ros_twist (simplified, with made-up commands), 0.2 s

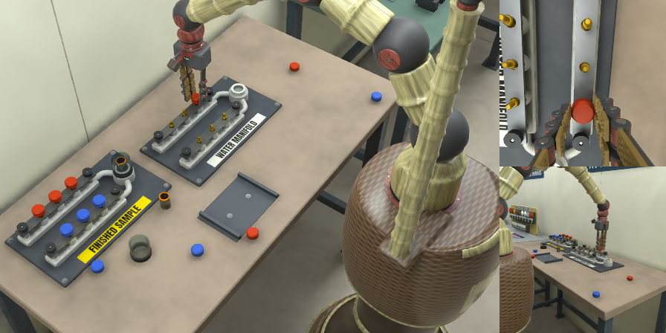R 713 100 973, 0 0 -100, 98 19 0, 30. Base. Camera -358 1042 2297, 44 -48 -76, -74 -67 0

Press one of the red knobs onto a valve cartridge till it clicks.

twist: {linear: {x: 0.003, y: 0.000, z: -0.003}, angular: {x: 0.00, y: 0.00, z: 0.00}}
gripper: {position: 0.040}
cmd_vel: {linear: {x: 0.000, y: 0.000}, angular: {z: 0.00}}
